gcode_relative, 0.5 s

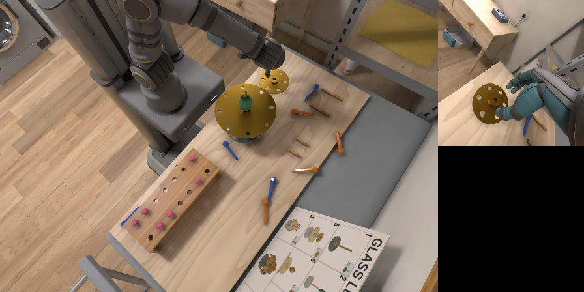R 310 278 107, -5 0 -100, -9 100 0, 43, tips 13 12 105, 20 67 105, 5 67 105. Base. Camera 573 -227 804, -30 24 -92, 77 64 -8

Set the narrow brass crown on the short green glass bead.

G91 G1 X0.4 Y12.0 Z-24.2 A0.1 B-0.6 C0.4 S42.3
